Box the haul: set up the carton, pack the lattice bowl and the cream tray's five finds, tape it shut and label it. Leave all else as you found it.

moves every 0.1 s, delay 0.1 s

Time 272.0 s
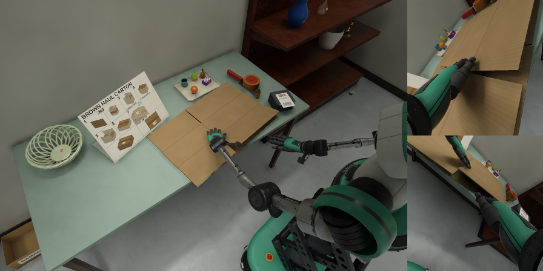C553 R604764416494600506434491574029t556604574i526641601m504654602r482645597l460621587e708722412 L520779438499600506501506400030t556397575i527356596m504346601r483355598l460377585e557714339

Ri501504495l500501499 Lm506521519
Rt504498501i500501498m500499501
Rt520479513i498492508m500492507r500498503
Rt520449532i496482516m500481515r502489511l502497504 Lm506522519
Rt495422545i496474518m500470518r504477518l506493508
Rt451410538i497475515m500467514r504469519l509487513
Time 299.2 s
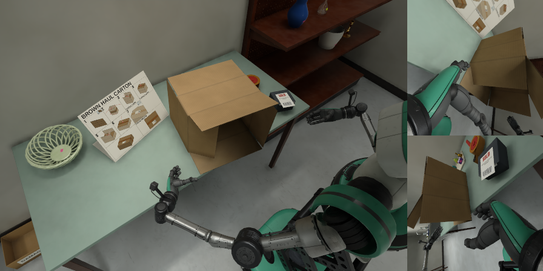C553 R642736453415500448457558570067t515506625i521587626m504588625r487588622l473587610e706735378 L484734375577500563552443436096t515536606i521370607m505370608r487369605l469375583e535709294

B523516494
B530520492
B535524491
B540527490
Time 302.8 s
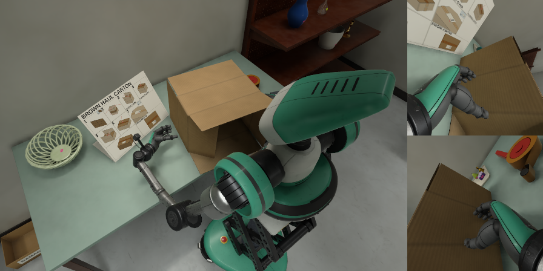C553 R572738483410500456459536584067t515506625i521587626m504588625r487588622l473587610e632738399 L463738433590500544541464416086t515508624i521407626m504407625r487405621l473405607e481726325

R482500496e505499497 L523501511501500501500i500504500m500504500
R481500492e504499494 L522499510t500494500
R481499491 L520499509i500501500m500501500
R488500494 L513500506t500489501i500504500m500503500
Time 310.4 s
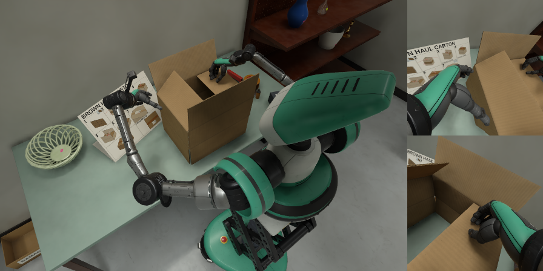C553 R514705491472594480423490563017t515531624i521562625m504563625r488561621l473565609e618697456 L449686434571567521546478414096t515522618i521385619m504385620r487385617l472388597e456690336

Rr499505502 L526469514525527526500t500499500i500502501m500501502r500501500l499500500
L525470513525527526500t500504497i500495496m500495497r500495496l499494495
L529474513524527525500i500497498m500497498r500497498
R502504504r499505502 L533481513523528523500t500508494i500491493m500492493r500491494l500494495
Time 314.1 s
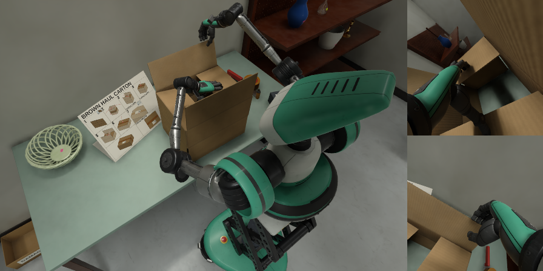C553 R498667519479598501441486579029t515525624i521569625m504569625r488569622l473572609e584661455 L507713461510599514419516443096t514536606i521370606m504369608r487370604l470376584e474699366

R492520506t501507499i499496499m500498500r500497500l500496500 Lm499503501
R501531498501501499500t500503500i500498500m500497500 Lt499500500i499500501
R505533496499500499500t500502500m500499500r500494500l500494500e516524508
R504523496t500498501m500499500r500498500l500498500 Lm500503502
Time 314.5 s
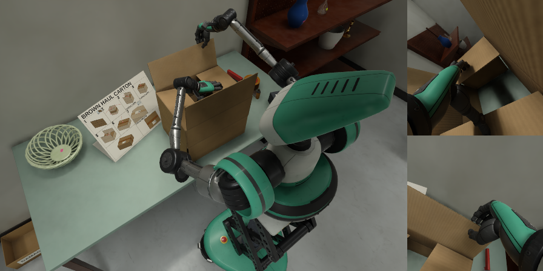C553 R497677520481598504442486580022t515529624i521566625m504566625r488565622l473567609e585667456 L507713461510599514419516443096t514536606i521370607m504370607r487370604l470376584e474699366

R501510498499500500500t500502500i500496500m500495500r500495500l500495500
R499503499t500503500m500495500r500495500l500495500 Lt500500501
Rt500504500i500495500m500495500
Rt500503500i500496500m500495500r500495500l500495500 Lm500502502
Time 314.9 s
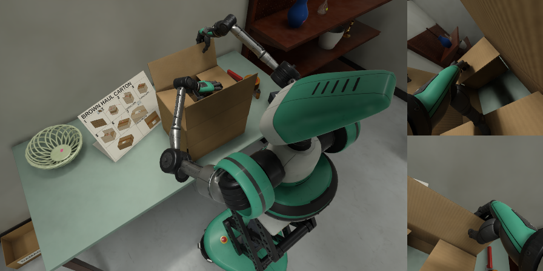C553 R497679519481598503442486580016t515531624i521562625m504562625r488560622l473562609e587669457 L507713461510599514419516443096t515536606i521370607m504370608r487370604l470376584e474699366

Rt500503500i500495500m500495500r500495500l500497500 Li500501500
Rt500504500i500495500m500495500r500495500l500501500
R501500498i500495500m500495500r500495500
R509499488503500502500t500504500i500495500m500495500r500499500
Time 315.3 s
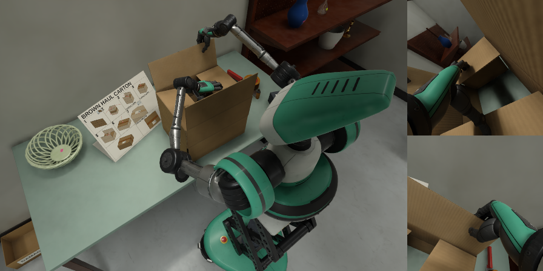C553 R497679519481598503442486580005t516535624i521556626m504555625r488554622l473561609e587669457 L507713461510599514419516443096t515536607i521371607m504370608r487370604l470376584e474699366

R518498477505500504500t499504500i500494500m500495500 Lt499500499
R523501470506500504500t499504501i500499500m500499500
R524504468506500504500t500501500i499498499m501498499r500499499 Lm498503501
R523510469506500504500t501506497i499493497m501496498r500498499 Lt499499500
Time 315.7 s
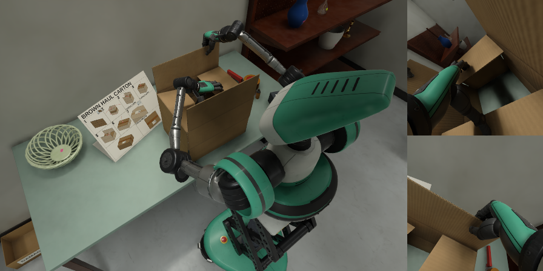C553 R504679510476597510443478579001t515538625i522555627m503554626r488554622l473561609e598677460 L507713461510599514419516443096t515537606i521371607m505369608r487370604l470376584e474699366

R522514470506500504500t501512495i499489496m501493497 L499500501t499497503i500502502m499504503r500502502l500501501
R519516474505500504500t501516494i499488496m500493497l500499500 L498492499498497501500t500496503m500502501
R516517479504500503500t501515494m500493497 L497482497497495502500t500492506i500504502m500503501r500505505l501503504
R511517486502500502500r500498499e522510497 L496466494496491503500t500489508i500506504m500504502r500505504l501502503
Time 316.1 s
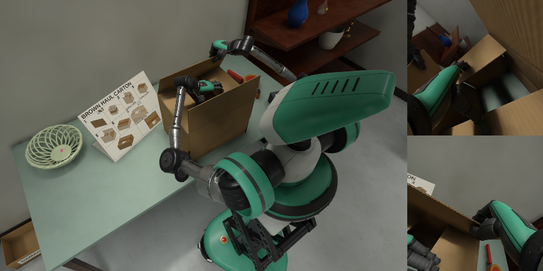C553 R511682499469593519445466576000t516539624i521553626m504553626r488553621l473561609e613686460 L506711460509599513421515441096t516534608i521372609m504371609r487372606l470378587e474699367

R508517491501500501500 L496453492495488504500t499491506i500505503
R506517494501500500500i499491496r500499500l500499500 L495446490495485504500t500493504r500502502
R505517494500500500500 L495447489495483503500t500497502i500502501m500502501r500502502l500501501
R505517495500500500500 L493448486495479500500t500497502i500502501m500502501
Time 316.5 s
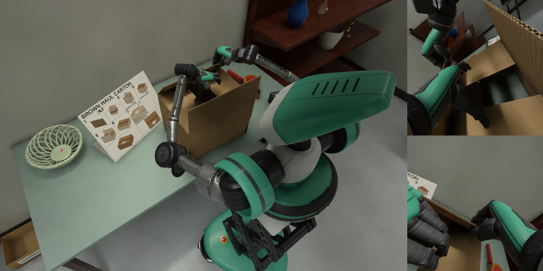C553 R515686494466591523446461574000t515538624i521552625m504553626r488553621l473560609e621690458 L504691456501600506434506425096t515523615i521378612m504375611r487376611l471382591e470688368

R504517496500500500500 L490449484496474498500t500505498i500500501m500502503r500504503l500505504
R504518497500500500500 L488451481497468496500t500501501i500505505m500507507r500509506l500509508
R504518497t501513496i500493498m501495498 L488454480498466496500t500497503i500507506m500509508r500512508l500511509
R504516498496501497500t500504499i500497499m500498499 L492467482499470496500t500494504i500509507m500511508r500511507l500511507
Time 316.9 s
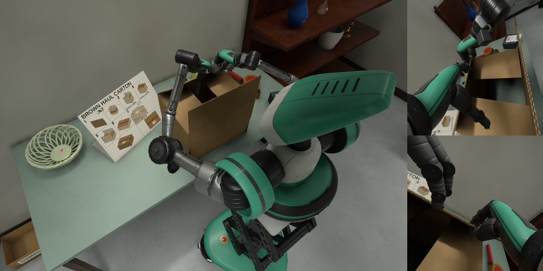C553 R516689492464590526447457573001t515537624i521553626m504555626r488553622l473560609e624692458 L500673449503600503464504407096t515524616i521381615m504380616r487383615l472390598e467681367

R503513498493501495500t500499500i500500499m500499500r500500499l500501500 L497480485499476497500t500494503i500510507m500512507r500511505l501512507
R503510499491500494500t500499499i499500499m500500499r500501500l500502500 L501489487499479497500t500494503i501510506m500512505r500512502l500509505e494491493
R503509499491500494500t500503499m500498499r500499500l500501500 L502489487499480497500t500493504i500513505m500512503r500511501l500509504e494490493
R503507498491500494500t500504499i500499500m500498499r500499500l500501500 L503490486500481497500t500494503i500513503m500511501r500512500l500510503e493487491
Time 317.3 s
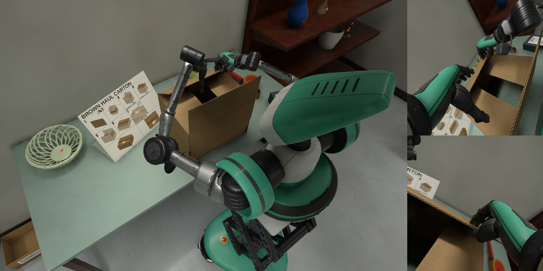C553 R518691490468592521445464575012t515531625i521556626m504559627r487557622l473561609e624692458 L499664442507600504501504400096t515515621i521395624m504397625r487400621l472406607e463674363

R504507498490501493500t500501499i500502499m500500499r500502499l500504500 L506490485500481497500t500491503m500512500r500512500l500510502e492483489
R504509498488500492500t500495499i500511499m500508499r500507499l500509500 L510491483501479498500t500489502i500509500m500512500r500512500l500511500e491477487
R504511498486500491500t500501499i500506499m500502498r501505499l500503500 L514493481502477498500t500490501i500510500m500512500r500512500l500511500e492472486
R503513499484501490500t500496499i500510499m500505498r501508499l500506500 L518496479503477498500t500488500i500510500m500512500r500512500l500504500e494469486
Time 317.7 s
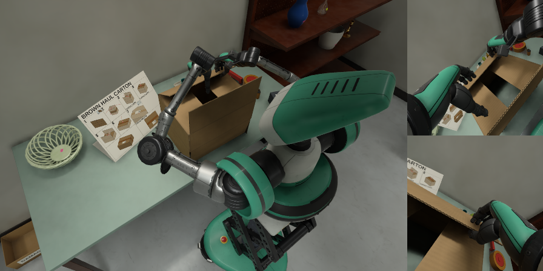C553 R519692488475596511442476578022t515527624i521563625m504566626r487563622l473567609e622690458 L502661436508599507526505403080t515504625i521408626m504410625r487414622l472419609e461669360

R502514499483501489500t500496500i500505500m501503499r501507499l500505500 L521496479503477498500t500489500i500510500m500512500r500512500l500505500e497469490
R500522502482500487500t500490499i500508500m501507498r501511499l500510500 L521498481503479498500t500489500i500510500m500512500r500505500e501470495
R497527506483500488500i500504501m500505500r500508500l500506500 L517499484503483499500t500489500i500511500m500505500r500504500e503474498
R494528510486500490500t501497499r499502501l500502500 L510500491502490499500t500489500i500505500m500505500r500502500e503484498
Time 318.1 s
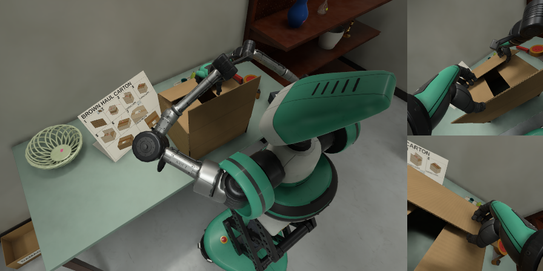C553 R520698487491599489441503581044t514514624i521572625m505574622r488575621l473576609e614688459 L510660427506599515556509417050t515489625i521423626m504426625r487426622l472426609e460655356

R492523511491500494500t501509500i500498500m499503502r499495501l500495500 Lt500489500i500506500
R492517511495500497500t501514500i500496499m499501502r499495501l499497500 Lt500497499i500504499m500504499
R492510511497500498500t500513499i500496499r500497501l499497500 Lt500499500m500501500
R493508511t500509499m500501502l500498500 Lt500498500i500502500
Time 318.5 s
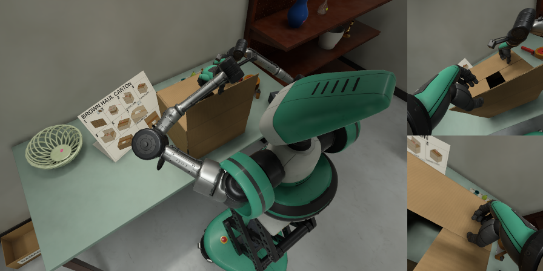C553 R518703490496598482442513580032t516524624i521569625m504572623r488569621l473573609e610688459 L511660426507599516558509419037t515481624i521428625m504429625r487428622l472426609e460653355

R493509510498500498500t500507499i500496500m500501502r500501501 Lt500491499i500504500m500501500
R495509507498501499500t500507499i500495500m500501502r500502501 Lt500498500i500499500m500499500
Rt500507499i500495500m500501502 Lm500499500
Rt501507498i500495499m500501501 Lt500502500m500499500
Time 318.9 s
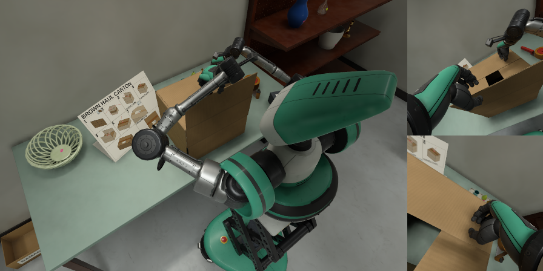C553 R516704493497598481442514581016t516535622i521564625m504566623r488564620l473571609e606687459 L511660426507599516558509419033t515477624i521429625m504428625r487428622l472426609e460653355

Rt499491502i500504501m500501502 Lt500501500
Ri500507501r499506502
Ri500509502m500502503r499507502
Ri500508502m500503504r499508502
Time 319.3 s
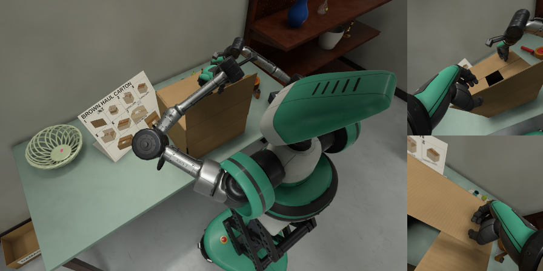C553 R516704493497598481442514581022t515528624i521564624m504565623r488565620l473571609e606687459 L511660426507599516558509419035t515478624i521428625m504428625r487428622l472426609e460653355

Ri500507502m500504504 L499501503499500500500
Ri500507501m499505504r499507502
hold
Rm499506503
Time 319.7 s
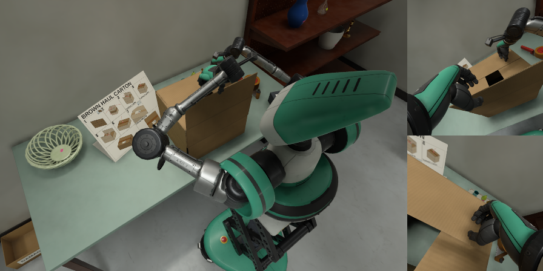C553 R516704493497598481442514581027t514526624i521570626m504565625r487569621l473571609e606686459 L511660426507599515558508419035t515478624i521428625m504428625r487428622l472426609e460653356

Rm500507503
Ri501502500r500504502
Rm500508503 L496507505r500503500l500503500e498499495
Ri501501500 L490520510500501500500t500495500i500502500m500501500e494500486
Ri500499500m500509503r500504501 L488528511500502500500t500498500i500501500m500502500r500502500
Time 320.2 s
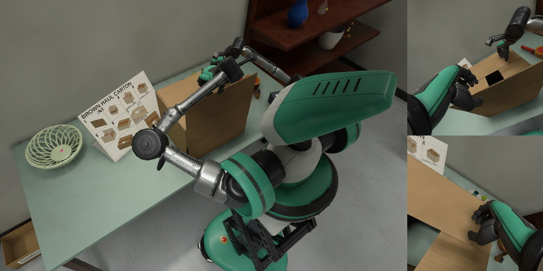C553 R516703493497598481442514581028t514526624i521571626m504566625r487569622l473571609e606686459 L511662427506599515558509419035t515478624i521428625m504428625r487429622l472427609e460653355

Ri500498500m500509504 L491530508t500496500i500504500m500505500r500503500l500503500
Ri499497500m500510504 L496528505t500496500i500504500m500505500r500505500l500504500
Ri499497500 L498528503i500504500m500505500
Rm499511504 L499522502t500496500i500504500m500505500r500505500l500505500
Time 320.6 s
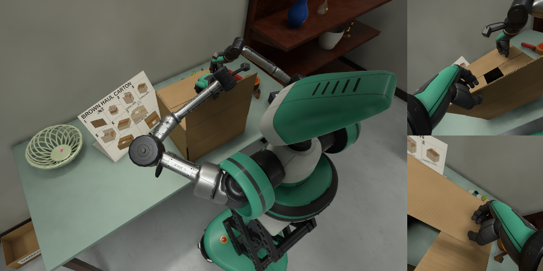C553 R516704493497598481442514581027t514526624i521569626m504566625r487569622l473571609e606686459 L508673429507599515557509418025t515473624i521432625m504433625r487434622l472432609e457657351

L499512502t500496500i500504500m500505500r500505500l500505500
Rm499512504r500503501 L499504502i500504500m500505500r500505500l501506500
Lt500496500i500504500m500505500r500505500l501506500
L499501502t500496500i500504500m500505500r500505500l500505500
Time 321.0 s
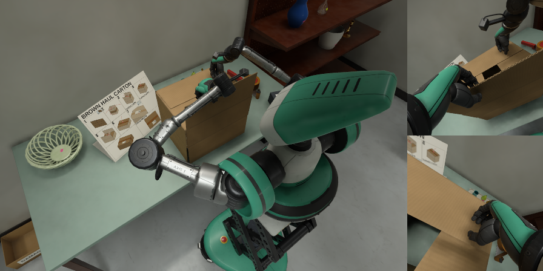C553 R516703493497598481442514581027t514526624i521568626m504566625r487569622l473571609e606686459 L508678429507599515557509418014t515468624i521438625m504440625r487440622l473439609e456660350

Rm500513504 Lt500496500i500504500m500505500r500505500l500505500
Lt500496500i500504500m500505500r500505500l500505500
Rr501502501 L499501502t500496500i500504500m500505500r500505500l500505500
Rm499513504 L495502509497500498500t500496500i500505500m500505500r500504500
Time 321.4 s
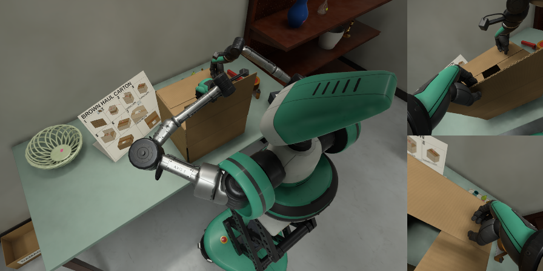C553 R516703493497598481442514581027t514526624i521568626m504567625r488570622l473571609e606686459 L508678429507599515557509418004t515464624i521443625m504446626r487447622l472445609e456660350

Rr500501501 L486505521493500495500t499500500i500505500
Rm499513504r500500501 L480509530489500492500i500505500m500500499r500500499
Rr500499500 L477513533487500491500t500493498i500501499m500501499r500501499l500504500
Rr500498499 L477517533486500491500t501485496i500503498m500503499r500501499
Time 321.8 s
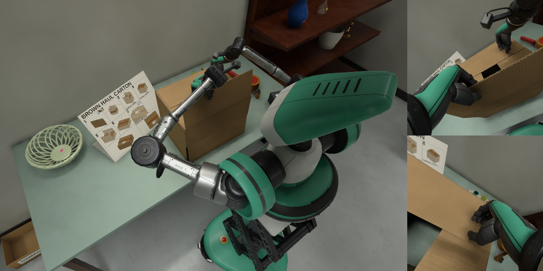C553 R516703493497598482442513581029t514526624i521568626m504572626r488571623l473571609e606686459 L503680436514599505557496418004t514467625i521448626m504449625r487449621l472447609e457661353

Rm500506503r500498499 L478521531487500491500t502478493i500505497m500505498e509503519
Rm500502503 L480526529487500491500t502479492l501502499
Rm500501502 L481531527487499492500t502480493i500505498
Rm500499502 L485529521490499494500
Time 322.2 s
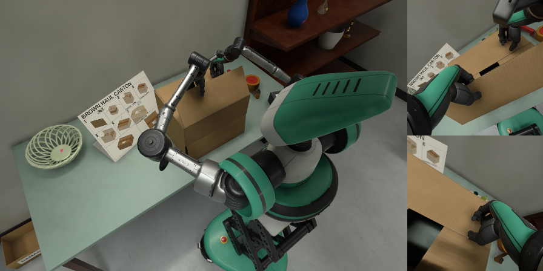C553 R516703493497598482442513581032t514526624i521568626m504576627r488569622l473571609e606687459 L496686447527595486554473420000t515465625i521449624m504451625r487449621l471448610e461662360

Rm500497502 L492520512495499497500i499504499m500502499
Rm500496502 L497512505499498501500i499503499m500501500l502504499
Rm500497502
Rm500498501 Lt502476492
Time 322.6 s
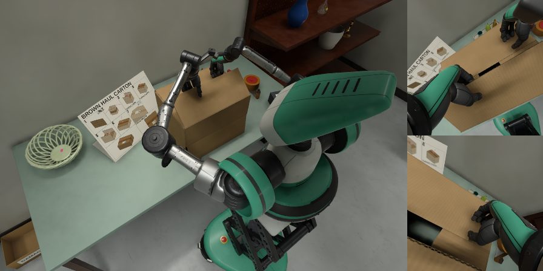C553 R516703493497598482442513581029t514526624i521568626m504571626r488569622l473571609e606687459 L494691450534592479552463423002t515468625i520449624m504452624r487450621l471445611e463665365

Rm500498501 L498506502m500500499l502506498
Rm500498501 L498506503t501482495i500502499m500499500l502505499
Rm500498501 L497505505503499505500t500494499i500501500m500500501l501501500
L496504508505499506500t500501500i500499500m500499500r500499500l500499500
L496502508507498507500i500498500m500499500r500498500l500498500
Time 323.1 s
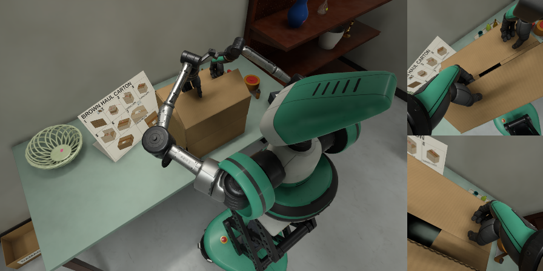C553 R516704493497598482442513581027t514525624i521568626m504567625r488569622l473571609e606687459 L494691450532593480552465422007t515472626i520449624m504451625r487450621l471445611e463665364

L497501508507498507500t500494499i500501500m500500499r500499500l499500500
L497501508508499507500t501493499i500499500m500499500l500499500
Rm499503503r499500500 L496502508508499507500t502493498i500497500m500497500r500497500l500497500
L496504507511499508500t502495498i500489501m500487501r500492500l501488500
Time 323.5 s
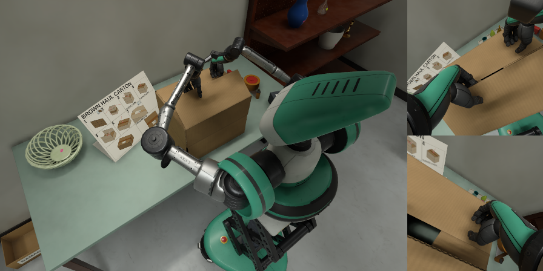C553 R516704493497598482442513581027t514525624i521568626m504566625r488569622l473571609e606687459 L492691453525596489555477420015t513479627i520448624m504450624r487448621l471444611e462665363

Rm499503503 L496507507514499510500t503487497i500495501m500493501r500494501l500493500
Rm500504503 L496510506516500512500t502489497i500493501m500490501r500491501l501493499
L497514505517500512500t502487496m500495500
Rm500505503 L497520504518500512500t502494497i501490500m500490500r500491500l501494499e492512483
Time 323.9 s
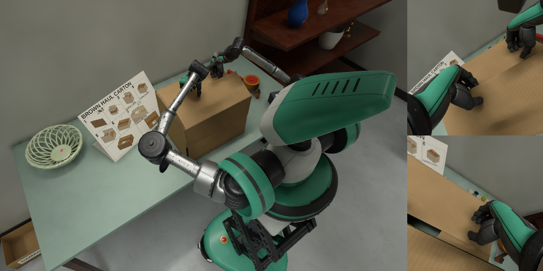C553 R516704493497598481442513580027t514526624i521568626m504566625r487568622l473571609e606687459 L491694455511599507557499418025t515479625i520438626m504439625r487438622l472434610e459668358

L497527504518500512500t502489497i501495500m500496500r500496500l500498499e492515482
L498534504517500512500t501498499i501492500m500493500r500492500l500494499e494519484
R500507503m500506503 L498533504515500510500t500501500i500496500m500496500r500495500
R505490512m500507503r501501500 L496508507508500505500t500511501i500492500m500491500r500491500l500491500
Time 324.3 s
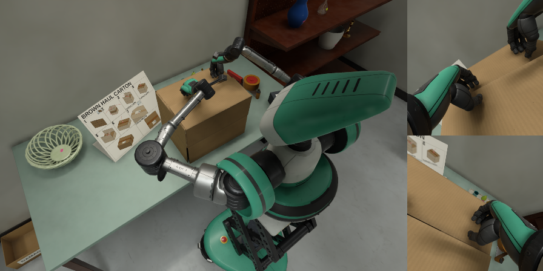C553 R516704493497598481442514581026t514526624i521568626m504565625r487568621l473571609e606687459 L490702457497596527556524421025t516471622i521431626m504432625r487431622l473430609e457672353

R511472522m499507503 L493483510499500500500t499513502i500498500m500497500r500498500l500497500
R517457528 L490466512495500496500t498522503i500494500m500494500r500494500l500494500
R521453525m500499499 L489460508493500495500t498514501i500498500m500498500r500498500l500498500e503477509
R528453518m501496498 L489461500492500494500t498516500i500493500m500492500r500493500l500493500e502476505
